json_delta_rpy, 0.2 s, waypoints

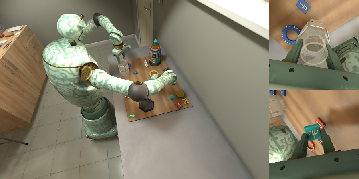R 425 -357 72, -28 64 -71, 32 -63 -70, 31. L 385 -75 169, 1 0 -100, -95 -32 -1, 52. Base. Camera 45 -826 787, 30 55 -78, 80 -59 -11

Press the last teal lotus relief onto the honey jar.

{"right": {"position": {"x": -3.1, "y": 66.2, "z": -7.7}, "rotation": {"roll": 12.3, "pitch": -15.5, "yaw": 13.0}, "grip": 0.00}, "left": {"position": {"x": -0.1, "y": 0.2, "z": -4.8}, "rotation": {"roll": 0.1, "pitch": -0.1, "yaw": -0.1}, "grip": 0.38}}
